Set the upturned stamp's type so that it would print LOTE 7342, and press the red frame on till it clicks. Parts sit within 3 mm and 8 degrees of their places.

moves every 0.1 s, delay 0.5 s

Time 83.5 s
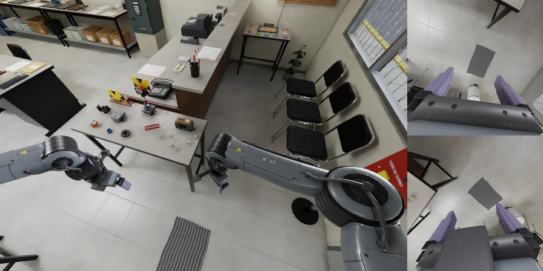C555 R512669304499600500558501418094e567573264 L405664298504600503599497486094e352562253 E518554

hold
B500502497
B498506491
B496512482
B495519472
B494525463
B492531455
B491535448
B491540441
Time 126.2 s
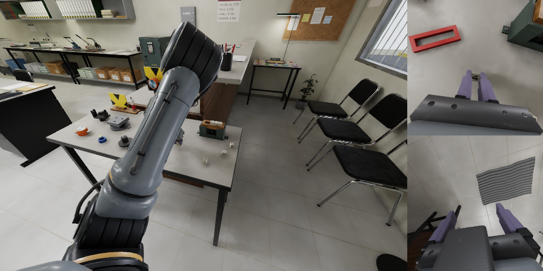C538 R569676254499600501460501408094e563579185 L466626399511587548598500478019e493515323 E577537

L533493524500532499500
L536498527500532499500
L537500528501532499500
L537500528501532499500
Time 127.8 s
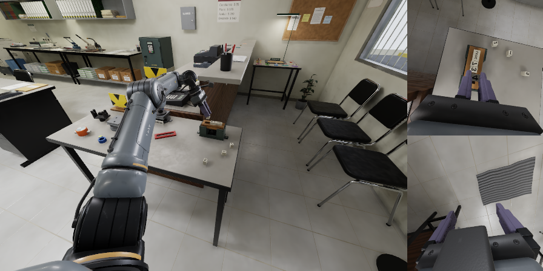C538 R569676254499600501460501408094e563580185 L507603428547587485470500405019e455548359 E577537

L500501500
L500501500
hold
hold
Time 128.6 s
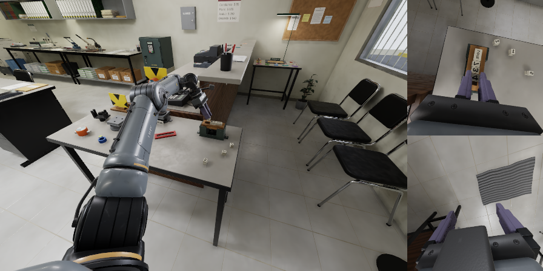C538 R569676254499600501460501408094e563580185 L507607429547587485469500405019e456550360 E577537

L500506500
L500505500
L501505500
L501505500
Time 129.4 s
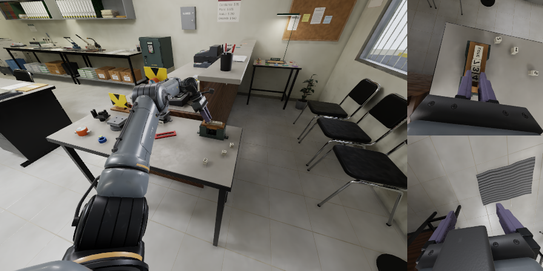C538 R569676254499600501460501408094e563580185 L507612428547587485469500405019e457550360 E577537

hold
L500501500500500500519
hold
hold
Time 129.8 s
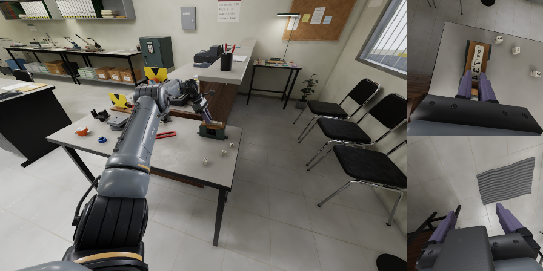C538 R569676254499600501460501408094e563580185 L508614428546587485469500405019e458551360 E577537

hold
hold
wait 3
L501493499500499500500
L503481498500496500500
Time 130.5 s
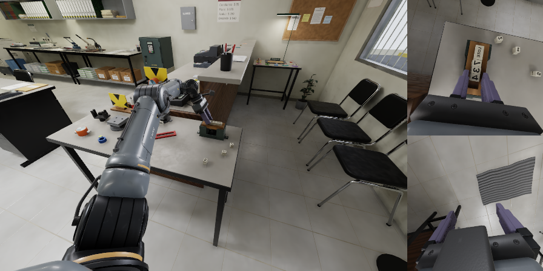C538 R569676254499600501460501408094e563580185 L508614428547587485469500405036e458551361 E577537

L507478497500488500500
L512483495500478499500
L514490493500471499500
L513496492501468499500
L512499492501467499500
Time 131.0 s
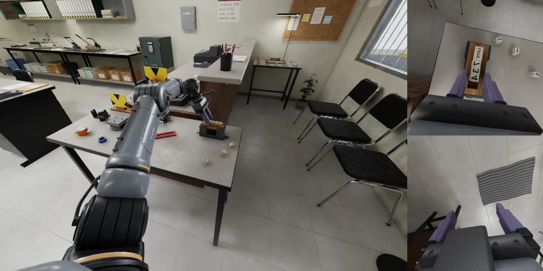C538 R569676254499600501460501408094e563579185 L508612428547587485471500404038e458550360 E577537

L512500492501468499500
L512500492501469499500e529476464
L512500492500468499500
L512500491500468499500
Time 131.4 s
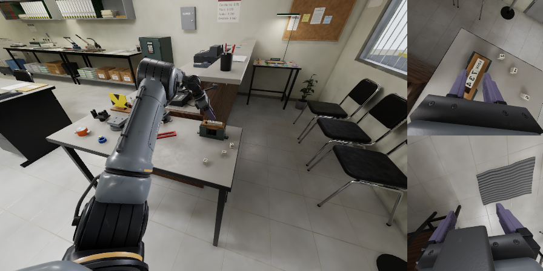C538 R569676254499600501460501408094e563580185 L513605425550587503506500400038e468532350 E577537

L512500491501469500500
L511500491501468500500
L511500490501468499500
L510500489501468499500e524501472
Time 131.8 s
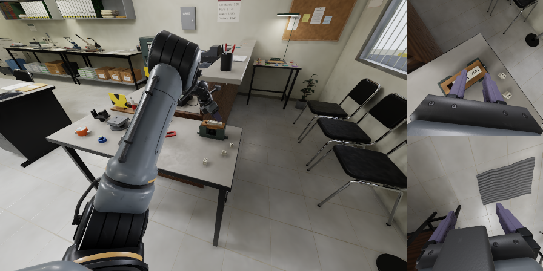C538 R569676254499600501460501408094e563580185 L519605422544585528553501415038e484518334 E577537

L509500489501468500500e522504475
L510500490501468500500
L510500489501468500500
L510500488501468501500
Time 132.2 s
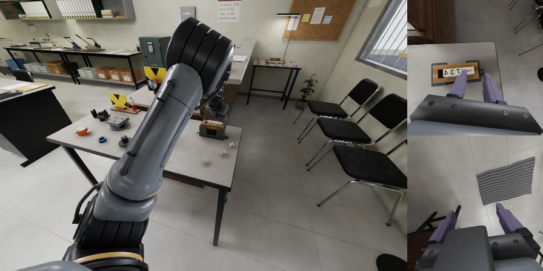C538 R569676254499600501460501408094e563580185 L524605418525585547587501451038e497514318 E577537

L510500488501468501500
L509501488501468500500
L508502488502468500500
L507503488502468501500
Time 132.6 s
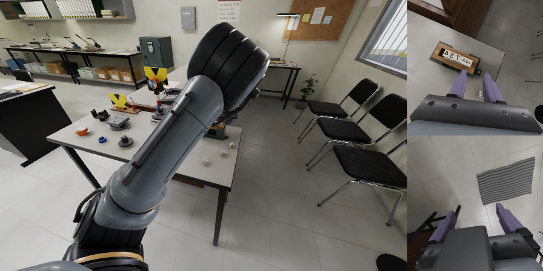C538 R569676254499600501460501408094e563580185 L528605413500584555600501499038e507516307 E577537

L506505488501468501500
L505507489501468501500
L504509491501468501500
L502512492500468501500
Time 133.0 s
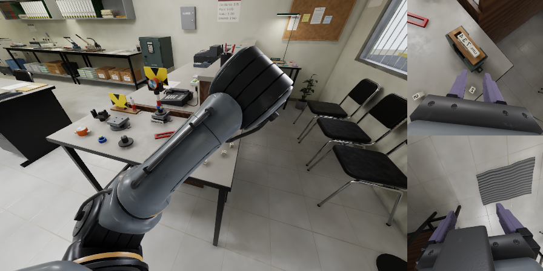C538 R569676254499600501460501408094e563580185 L532605408473583550588501547038e516522303 E577537

L500516494500469501500
L498519495500471501500
L498521496500475501500
L499520497500482501500
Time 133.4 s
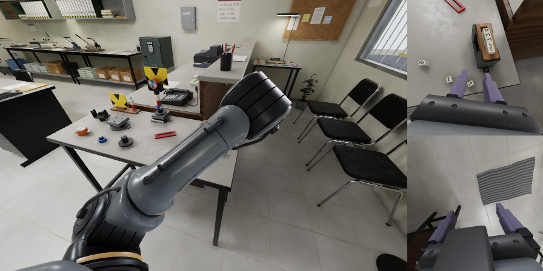C538 R569676254499600501460501408094e563580185 L535608402451581532555500583038e521531308 E577537

L500516499500492500500
L500511500
L500507500
L500504500
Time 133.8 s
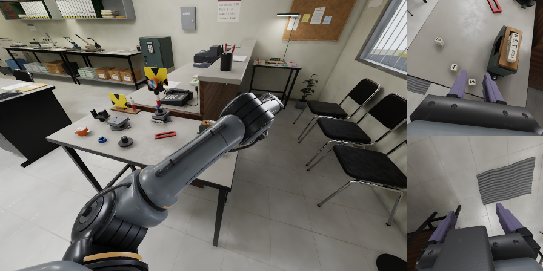C538 R569676254499600501460501408094e563580185 L535614400441580510516500599038e523545321 E577537

hold
hold
L501500500
hold
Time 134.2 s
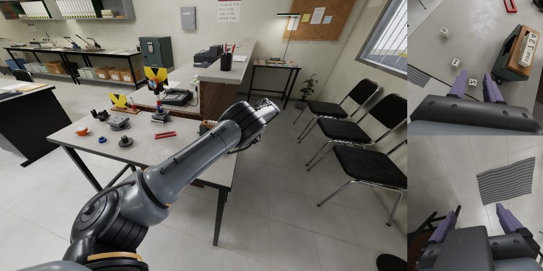C538 R569676254499600501460501408094e563580185 L535621399440580500500500600038e522553326 E577537

hold
hold
L499508500
L499516500
L499518500
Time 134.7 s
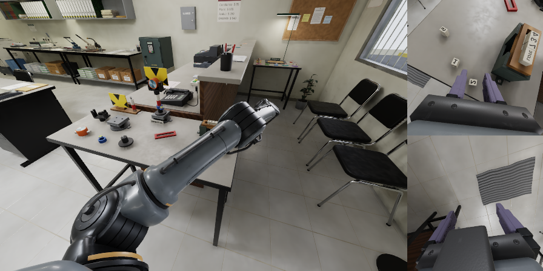C538 R569676254499600501460501408094e563580185 L535622399440580500500500600038e522553326 E577537

L500516500
L500513500
L500510501
L500505501
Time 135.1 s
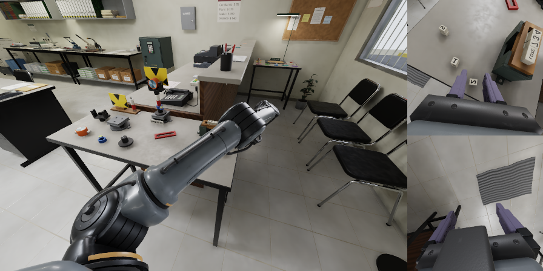C538 R569676254499600501460501408094e563580185 L535624399440580500500500600038e522554326 E577537

L500501500
hold
hold
L500500500500500500462
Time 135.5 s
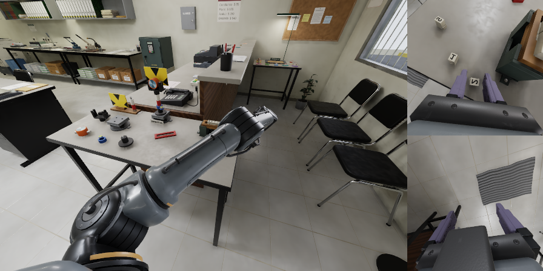C538 R569676254499600501460501408094e563580185 L535631399440580500500500600038e523557328 E577537

hold
hold
hold
hold
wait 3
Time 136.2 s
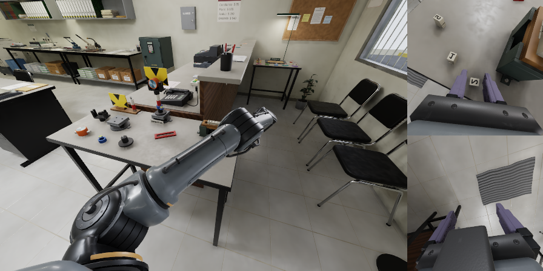C538 R569676254499600501460501408094e563580185 L535632399440580500500500600038e523558328 E577537

L500493500
L500481500
L501466500500501500500
L500452501500503500500
L495447505500506500500
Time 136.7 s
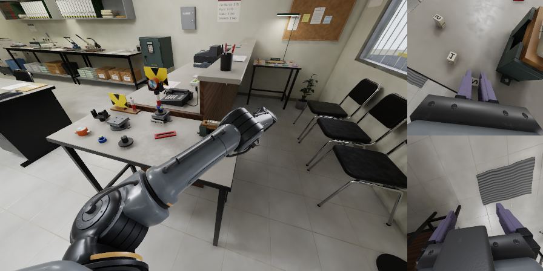C538 R569676254499600501460501408094e563580185 L535632399440580500500500600019e523558328 E577537

L487450513500509501500
L476464524500510501500
L465483534500509500500
L459495540500509500500
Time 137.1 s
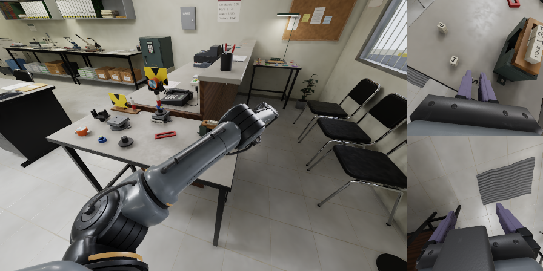C538 R569676254499600501460501408094e563580185 L535623399440580501501500600019e523554326 E577537

L458499541500509500500
L462500536501508500500
L469500529501507500500
L479502521501505500500
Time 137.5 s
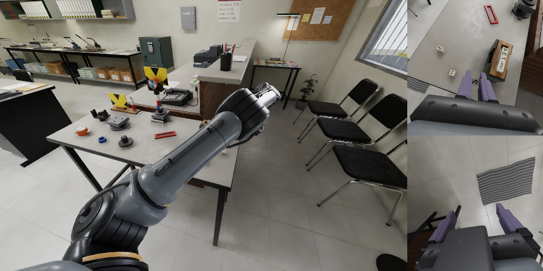C538 R569676254499600501460501408094e563580185 L529603405441580508513500599019e520543323 E577537

L487506513500503500500
L493508507
L498509503
L500507501
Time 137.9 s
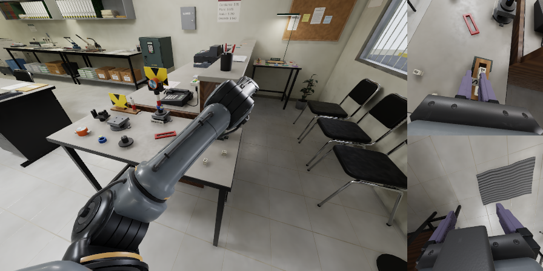C538 R569676254499600501460501408094e564580185 L511601423442580515526500597019e513541331 E577537

L501504500
L501502499
L500502500
hold
